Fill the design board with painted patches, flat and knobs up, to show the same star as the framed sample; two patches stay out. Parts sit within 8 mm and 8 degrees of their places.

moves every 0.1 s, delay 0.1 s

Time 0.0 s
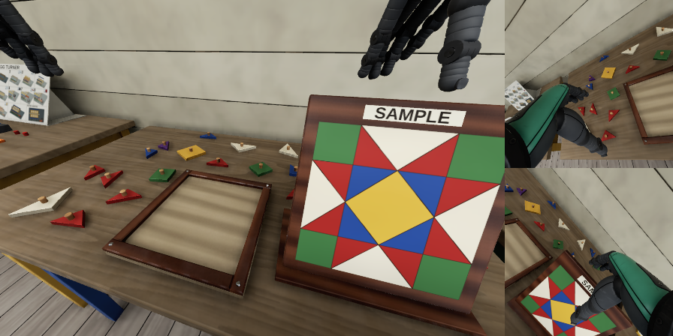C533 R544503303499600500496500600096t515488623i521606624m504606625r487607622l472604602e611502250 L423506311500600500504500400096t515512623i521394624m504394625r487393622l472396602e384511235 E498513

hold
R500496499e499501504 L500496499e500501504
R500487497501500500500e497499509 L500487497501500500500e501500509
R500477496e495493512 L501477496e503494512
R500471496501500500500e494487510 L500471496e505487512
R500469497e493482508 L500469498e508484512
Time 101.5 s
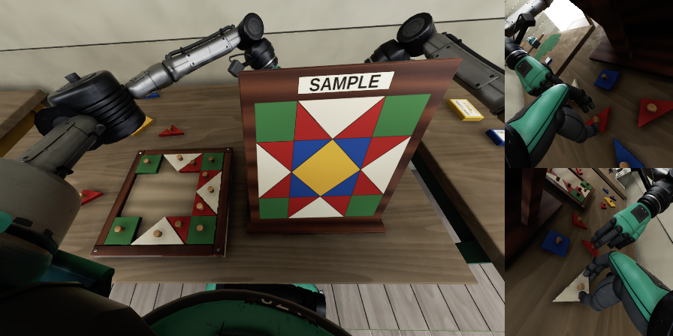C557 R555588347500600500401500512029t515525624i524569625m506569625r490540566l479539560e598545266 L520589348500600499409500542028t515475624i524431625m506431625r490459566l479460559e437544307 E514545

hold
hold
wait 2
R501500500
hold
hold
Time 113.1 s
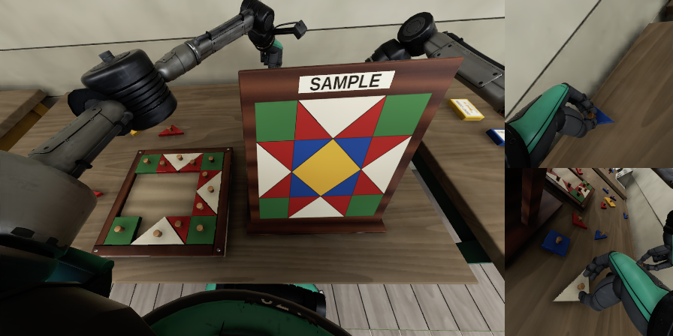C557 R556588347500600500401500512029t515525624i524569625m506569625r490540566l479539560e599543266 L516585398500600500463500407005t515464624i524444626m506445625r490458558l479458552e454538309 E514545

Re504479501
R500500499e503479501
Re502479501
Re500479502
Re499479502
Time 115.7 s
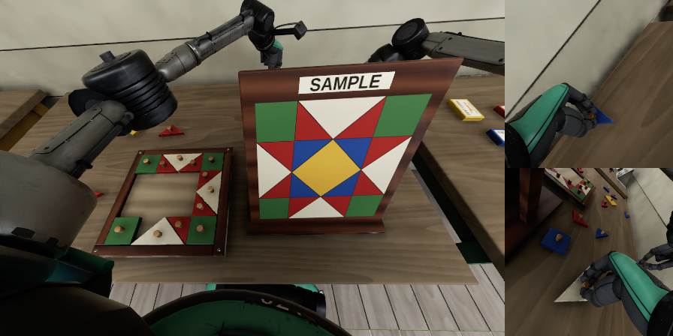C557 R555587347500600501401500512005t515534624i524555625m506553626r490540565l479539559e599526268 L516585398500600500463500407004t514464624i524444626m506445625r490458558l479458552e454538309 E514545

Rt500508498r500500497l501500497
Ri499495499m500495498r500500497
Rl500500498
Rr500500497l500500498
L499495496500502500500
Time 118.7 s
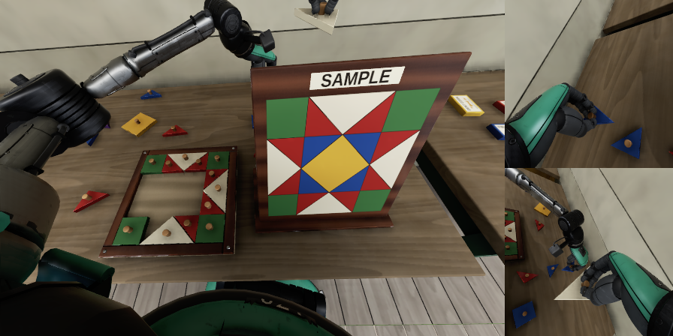C557 R532524349500600500428500569004t515535625i524556626m506553625r490542557l478541552e589491261 L507578371500600500431500428004t514464624i524444626m506445625r490458558l479458552e422541304 E514545

B480541481
B478546478
B476550476
B475553475
B475555475
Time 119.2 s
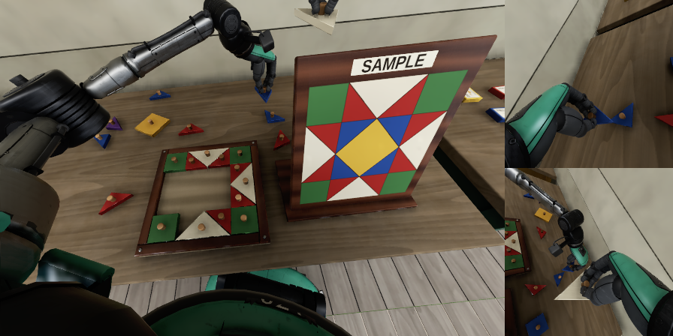C557 R532524349500600500428500569004t515535625i524556626m506553625r490542557l478541552e592491263 L507578371500600500431500428004t514464624i524444626m506445625r490458558l479458552e424541304 E514545

B474556475
B474555475
B475554475
B476552476
B477549477
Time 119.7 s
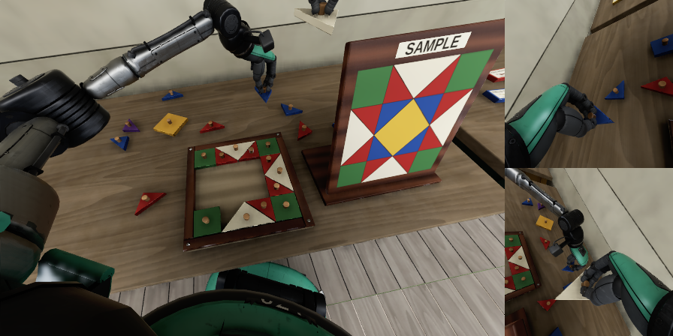C557 R532524349500600500428500569004t515535625i524556626m506553625r490542557l478541552e590491261 L507578371500600500431500428004t514464624i524444626m506445625r490458558l479458552e422541304 E514545

B479544479
B481540481
Rt501507498i498494498 B483534484
B486528487
B490521490
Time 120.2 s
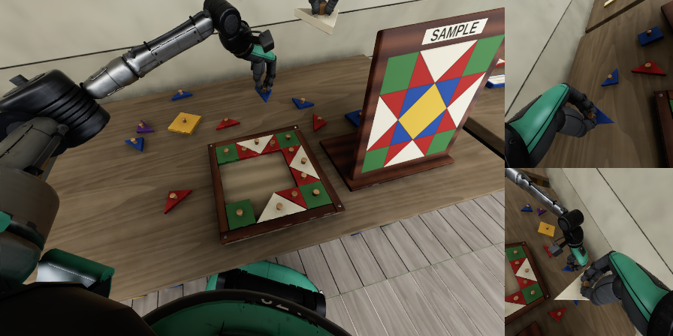C557 R532524349500600500428500569004t516535625i524556626m506552625r490542557l478541552e590491261 L507578371500600500431500428004t514464624i524444626m506445625r490458558l479458552e422541304 E514545

B493515494
B497507497
hold
hold
hold
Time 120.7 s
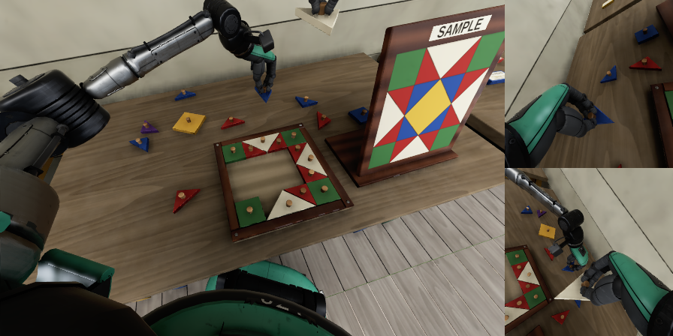C557 R532524349500600500428500569004t516535625i523556626m506552625r490542557l478541552e589491261 L507579371500600500431500428004t514464624i524444626m506445625r490458558l479458552e422541304 E514545

hold
hold
hold
hold
hold
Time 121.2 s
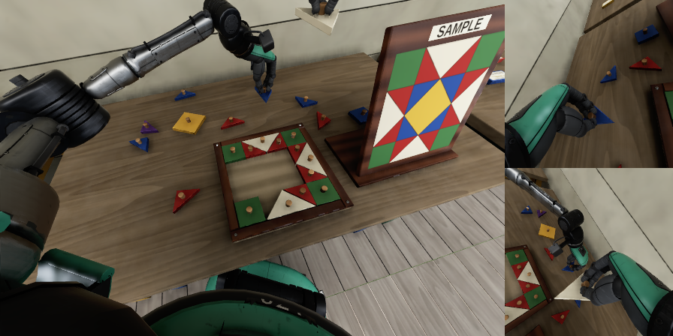C557 R532524349500600500428500569004t516535625i523556626m506552625r490542557l478541552e590491261 L507578371500600500431500428004t514464624i524444626m506445625r490458558l479458552e422541304 E514545

E513502
E535505
E557508
E563509
E547507
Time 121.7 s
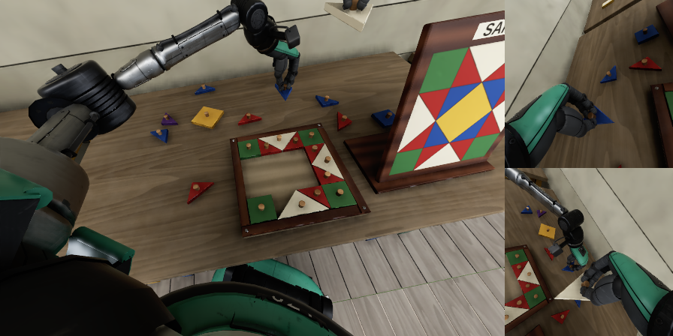C558 R552524343500600500440500580004t516535625i523556626m506552625r490542557l478541552e594491246 L531578368500600500420500441004t514464624i524444626m506445625r490458558l479458552e436541317 E524547

hold
hold
hold
Rt500507498m500498499
hold
hold
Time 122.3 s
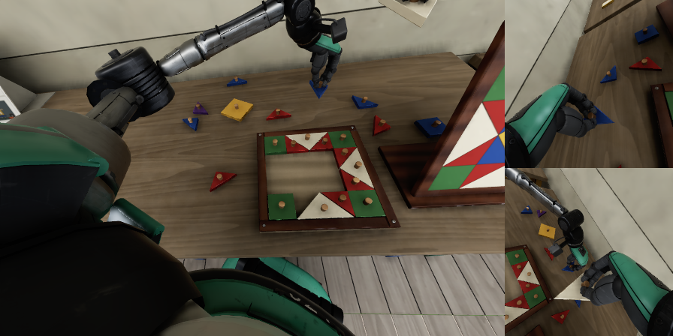C558 R563524338500600500448500585004t516535625i523556626m506552625r490542557l478541552e595491238 L543578365500600500414500448004t514464624i524444626m506445625r490458558l479458552e444541323 E530548

L499500489500504500500
L499501476500509500500
L498501461500515500500
L498501451500519500500
L498500440500523500500
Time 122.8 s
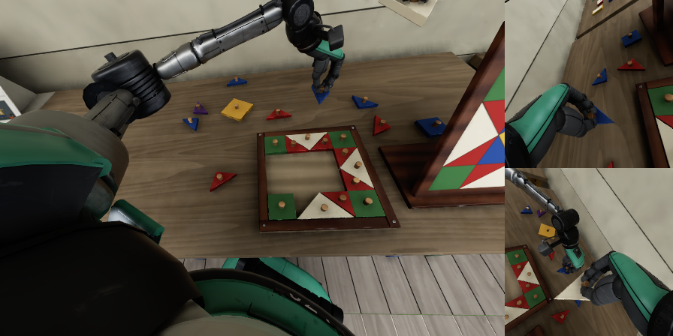C558 R563524338500600500448500585004t515535625i523556626m506552625r490542557l478541552e595491238 L543579354500600500408500461004t514464624i524444626m506445625r490458558l479458552e439543322 E530548

L498500434500526501500e487502497
L497500431500527501500e490501498
L497500430499528501500e495502498
L497500430499528501500e499504499
L498499431499527500500e504504500
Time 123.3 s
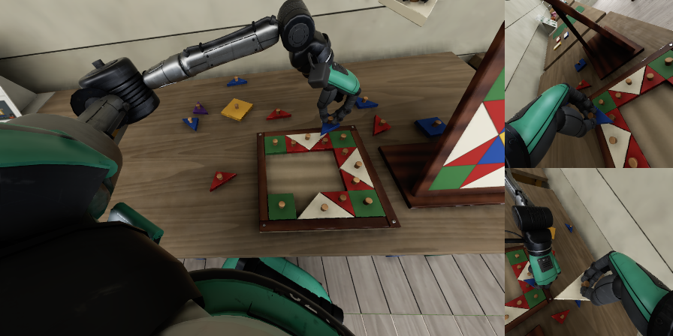C558 R563524338500600500448500585004t515535625i523556626m506552625r490542557l478541552e595490238 L542579322500600501400500505004t514464624i524444626m506445625r490458558l479458552e435544320 E530548

L498501435499525500500e508505501
L498502442499522500500e510505501
L498507457499517501500
L499513471499512501500
L500511486
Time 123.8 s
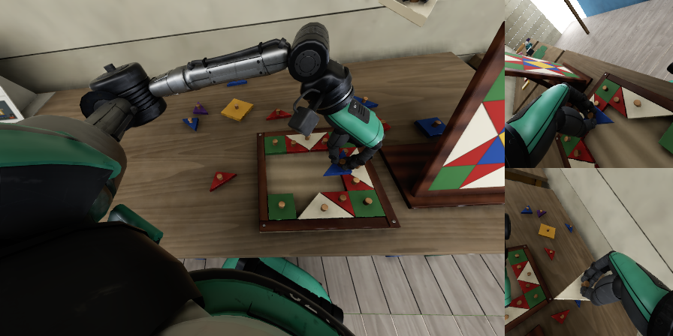C558 R563524338500600500448500585004t516535625i523556626m506552625r490542557l478541552e595491238 L541581294500600500409500540004t514464624i524444626m506445625r490458558l479458552e439547321 E530548

hold
hold
hold
L499504500499498499500
L498509501498497498500
L498512501498497499500
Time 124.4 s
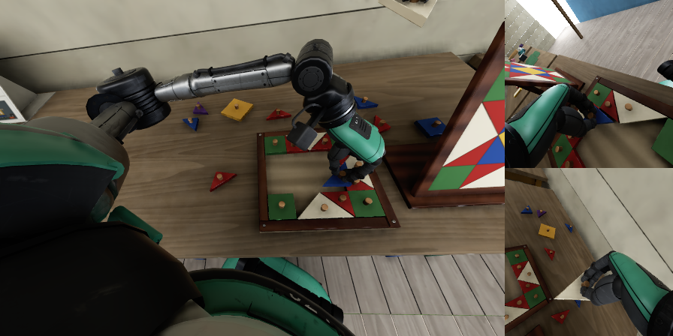C558 R563524338500600500448500585004t516535625i523556626m506552625r490542557l478541552e595491238 L541584292500600499409501542004t514464624i524444626m506445625r490458558l479458552e438548320 E530548

L499512501
L500511501500499500500
L500509500
L501507499
L502506497
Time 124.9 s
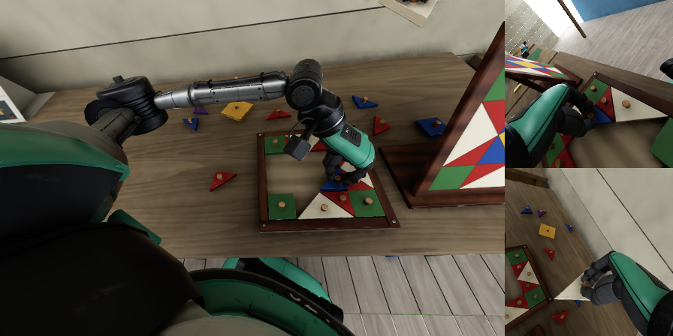C558 R563524338500600500448500585004t516535625i523556626m506552625r490542557l478541552e595491238 L541589292501600498408502540004t514464624i524444626m506445625r490458558l479458552e437551319 E530548

L503505497
L502504498
L501502499
hold
hold
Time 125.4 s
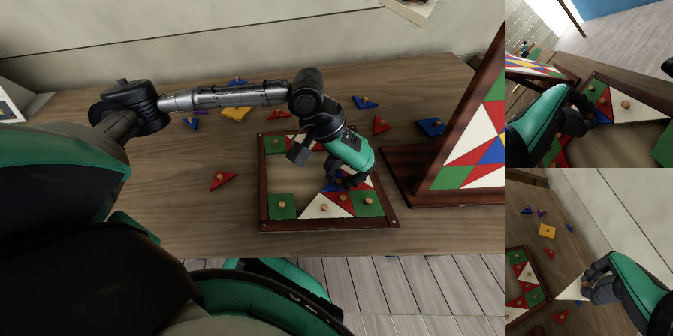C558 R563524338500600500448500585004t516535625i523556626m506552625r490542557l478541552e596491238 L542591291501600498408502540005t514464624i524444625m506445625r490458558l479458552e438552319 E530548

hold
Re504508503 Lt503492498
Re508517506
Re510523508
R500499500e509524507
Re507525509
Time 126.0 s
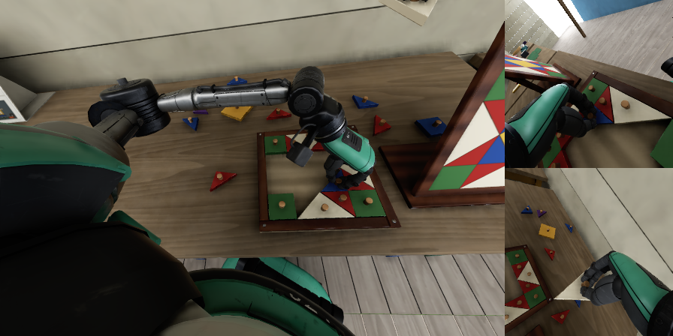C558 R563524338500600500448500585004t515535625i523556626m506552625r490542557l478541552e599498241 L542591291501600498408502540005t514464625i524444625m506445625r490458558l479458552e438551319 E530548

Re505525510
Re504523509
Re501524510 Le500500500
R500499500e499521511
hold
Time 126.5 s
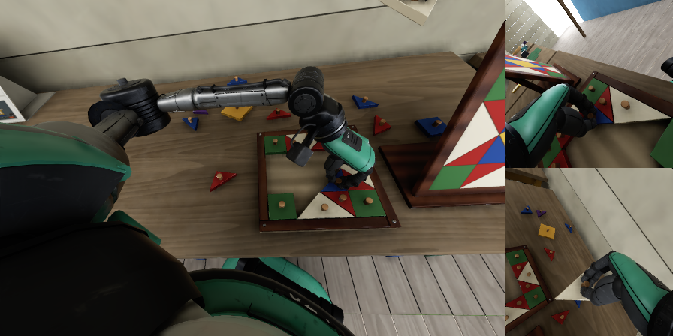C558 R563524338500600500448500585004t515535625i523556626m506552625r490542557l478541552e600510246 L542591291501600498408502540005t514464625i523444625m506445625r490458558l479458552e438551319 E530548

hold
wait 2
L500501499t502494498i500503499m500501499
Lt501498500i500501500
L500502499t500501500i500499500m500499500
Lt500501500i500498500m500499500
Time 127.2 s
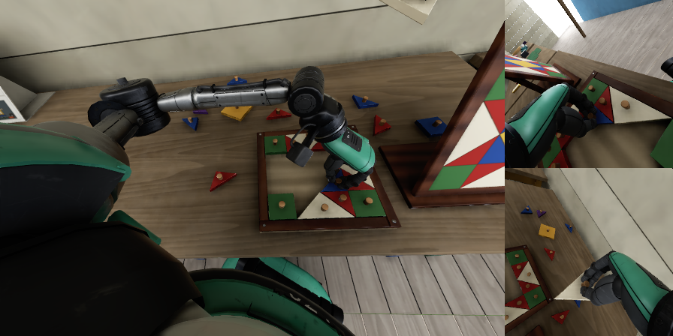C558 R562524338500600500448500585004t515535625i523556626m506552625r490542557l478541552e600511246 L542591291501600498408502540006t514466625i524445625m506445625r490458558l479458552e438551319 E530548

Lt500502499i500497500m500497500
L500499500t500502500i500496501
L500491500t500506500i500491501m500492501r500500501l500501501
L500481501t501510500i501485500m500487500r500500503l500502503
L501476506t501507500i500490500m500490501r500501504l500501502
L502477514i500495500m501494500r500500504l500500502
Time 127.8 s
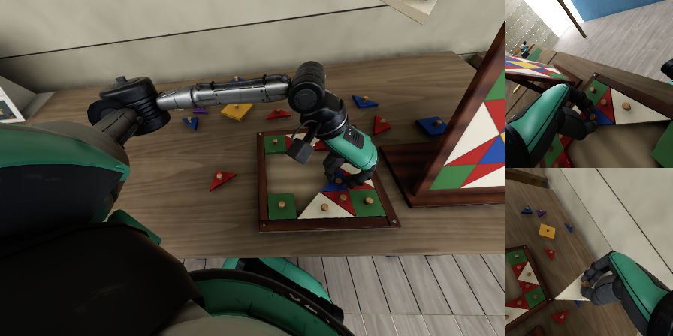C558 R562524338500600500448500585004t515535625i523556626m506552625r490542557l478541552e600511246 L541586291501600498408502540024t514473625i524434625m506434625r490458560l478460554e438549320 E530548

L504484529501500501500r500500503l500500502e503489503
Rt499507498i499495498m500499500 L506490544r500500502e504491503
L508495556r500500502l500500502e507494502
L509498563501500500500r500500502l500500502e511497502
L509499566e515497503
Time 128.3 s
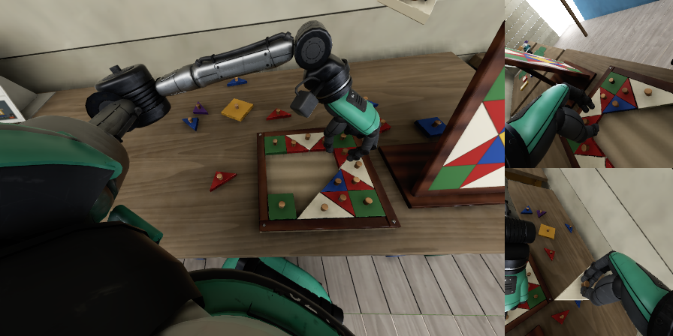C558 R563524338500600500448500585004t515535624i524556626m506553626r490542557l478541552e600511246 L544581311500600499408501540029t515475625i524431626m507431625r490458564l478460557e442546321 E530548

R499501499 L508499566r500501501e520497503
R492504494500501500500 L508498566r500501501l501500501e525495503
R482508488 L509496566
R471517481500503500500t501507498m500497498 L508495561
R464525477500503500500 L507493554l500501501
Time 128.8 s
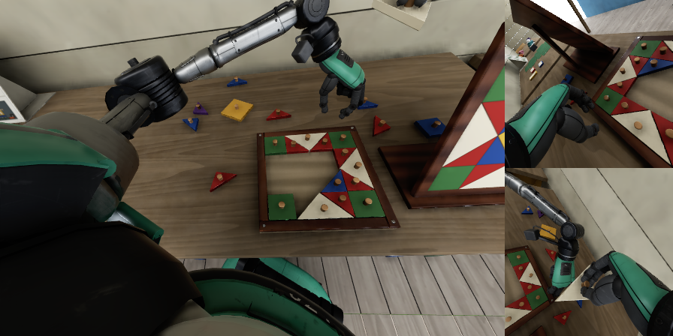C558 R558526335500600500449500586004t514535624i524556626m506553626r490542557l478541552e602512244 L549581344500600499408500540029t515475625i524431626m507431625r490459566l479460559e455544322 E530548

R459534473500504500500 L506494542
R455539471500504500500 L505496531
R454543471500504501500 L502497517
R455544472500504501500e502509500
R456546472500503501500e498507504
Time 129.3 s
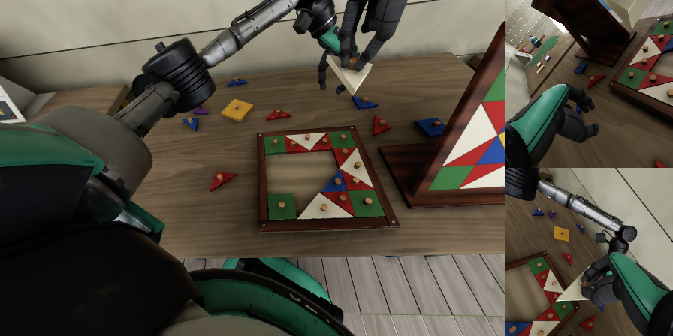C558 R537545322500600500455500589004t515535624i524556626m506553625r490542557l478541552e606518241 L551579361500600499408500540029t515475625i524431626m507431625r490459566l478461560e466540322 E530548

R457546472500503500500 L500500500
R458548473500504500500
R460548474500504500500
R462546476500503501500
R466541479500503501500
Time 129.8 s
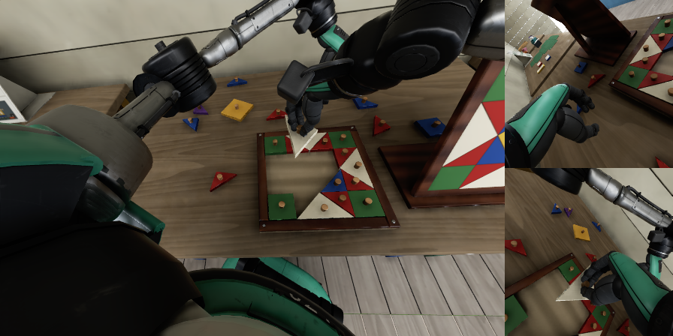C558 R516569309500600500461500592004t515535624i524556626m506553625r490542557l478541552e602524248 L551579361500600500408500540029t515475625i524431626m507431625r490459566l478461560e466540322 E530548

R474532483
R482523488500502500500e489507511
R490512493
hold
hold
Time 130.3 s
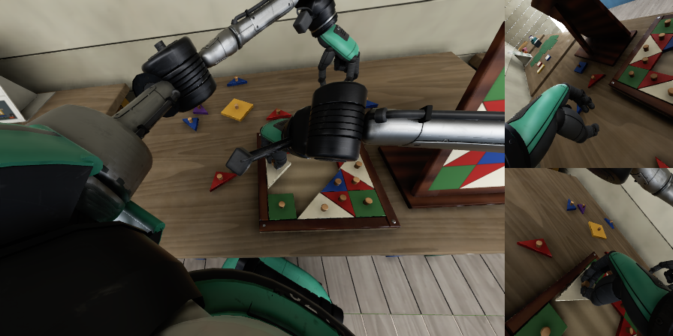C558 R506581302500600500464500593004t515535624i524556626m506553625r490542557l478541552e597528252 L551578361500600500408500540029t515475625i524431626m507431625r490459566l478461560e466540322 E530548

hold
R502504500500501500500
R502509499
R502511499500501500500
R501511499500501500500
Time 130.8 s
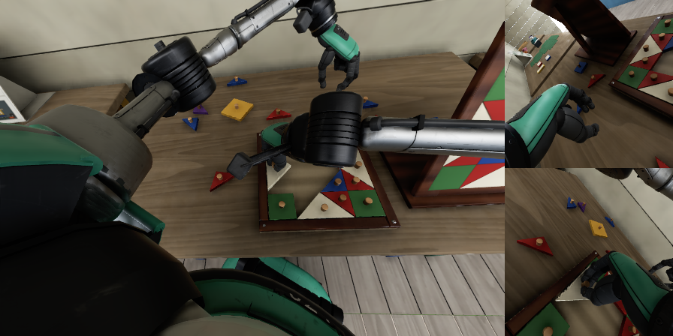C558 R507585302500600500465500594004t515535624i524556626m506553625r490542557l478541552e597529252 L551578361500600500408500540029t515475625i524431626m507431625r490459566l478461560e466540322 E530548

R500510500
R500509500
R499507500
R498507500
R498505500t502507498
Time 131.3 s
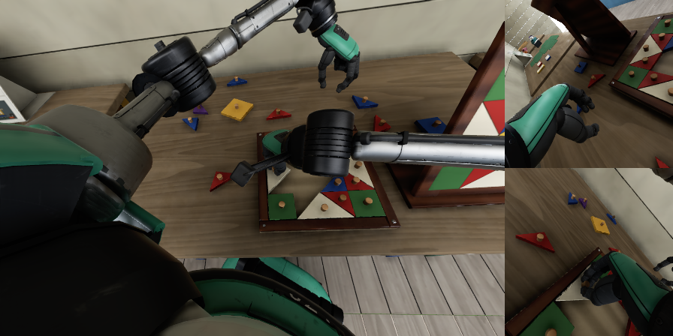C558 R507589302500600500466500594004t515535624i524556626m506553625r490542557l478541552e597532252 L551578361500600500408500540029t515475625i524431626m507431625r490459566l478461560e466540322 E530548

R499503500
hold
R499501499
hold
hold
Rt501505499i499496499m500498500 L508502495500499500500
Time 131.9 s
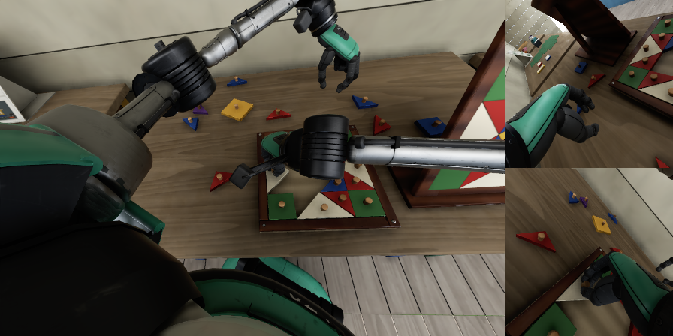C558 R506590302500600500466500594004t515535624i524556626m506553625r490542557l478541552e596533253 L551578361500600500408500540029t515475625i524431626m507431625r490459566l478461560e466540322 E530548

R500501499t500502500i500499500m500499500 L517505488500497500500
Rt500499500i500501500m500501500 L529506480500496500500e510502497
Rt500499500m500502500 L538506475501494500500e515500496
Rt500497500i500502500m500503500 L546506470501493500500
R499500500t500497500i500503500m500503500 L550507466500492500500
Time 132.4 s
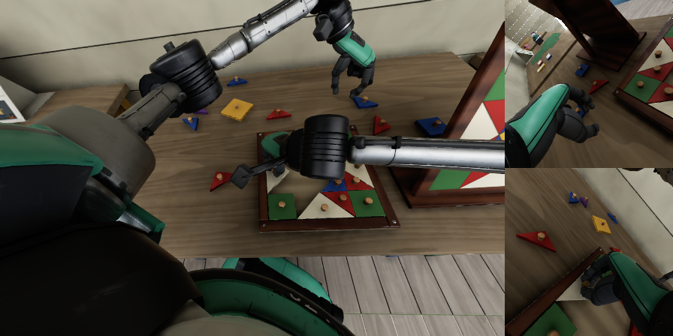C558 R506590302500600500466500594006t515535624i524557626m506554626r490542557l478541552e597533253 L563581353499600500406499533029t515475625i524432626m507431625r490459566l478461560e473540320 E530548

R499491500t500493500i500507500m500508500r500500501l500500501 L548511467500493500500
R501481499t500487499i500513499m500516499r500499502l501498503 L542514472500493499500
R507476496500497500500t500491500i500510500r500499506l501497503 L531516480500495499500
R514479491500493500500t500496500i500505500m500507500l501498503 L520515487500497499500
R528486482500487500500t500501500l501499503e531490468 L510510493
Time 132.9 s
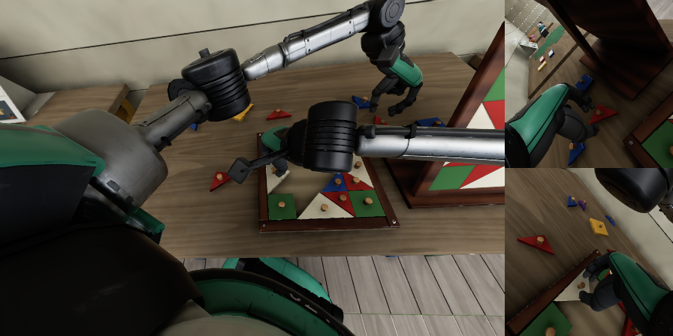C558 R508583301500600500463500593031t515523624i524569625m506570625r490541561l479539555e600529250 L584587339499600499403500523029t515475625i524431626m507431625r490459566l478461560e485543314 E530548

R542495473500481500500m500498500r500500502l500500502e541493450 L504504497501499500500
R554499466500476500500t500501500r500500502l500500502
R560500462499472500500
R562500461499471500500r500500502l500500502
R562500461499471500500
